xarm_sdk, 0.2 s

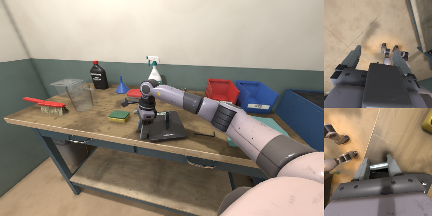R 556 -207 916, 5 22 -98, 98 -22 0, 50. L 484 369 1061, 0 0 -100, 0 -100 0, 94. Camera 135 -48 1290, 74 -46 -49, -53 -85 0
right.set_servo_cartesian([556.2, -206.8, 916.5, 180.0, -12.8, 77.5])
right.set_gripper_position(448)
left.set_servo_cartesian([484.2, 369.3, 1061.0, 179.9, 0.0, 0.0])
left.set_gripper_position(850)

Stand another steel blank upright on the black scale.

right.set_servo_cartesian([563.3, -204.8, 924.5, 180.0, -12.8, 74.8])
right.set_gripper_position(358)
